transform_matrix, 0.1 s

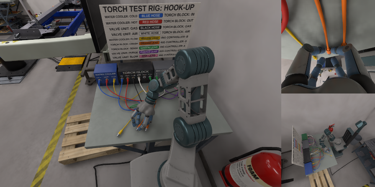R 344 133 27, -46 43 -78, -89 -16 44, 32, tips 0 -25 157, 24 0 157, 0 26 157, -26 0 157. Base. Head -6 49. Camera 18 155 688, 66 -7 -75, -10 -100 0
matrix: -0.064 -0.886 -0.459 0.344 -0.890 -0.157 0.428 0.133 -0.451 0.436 -0.779 0.027; gripper: 0.032; thumb: 0.000 -0.025 0.157; index: 0.024 0.000 0.157; middle: 0.000 0.026 0.157; ring: -0.026 0.000 0.157
base: 0.000 0.000 0.000
head: -0.100 0.849

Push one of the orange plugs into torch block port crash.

matrix: -0.067 -0.885 -0.461 0.344 -0.892 -0.155 0.426 0.133 -0.448 0.439 -0.779 0.025; gripper: 0.035; thumb: 0.000 -0.027 0.158; index: 0.028 0.000 0.159; middle: 0.000 0.026 0.158; ring: -0.026 0.000 0.158
head: -0.101 0.849
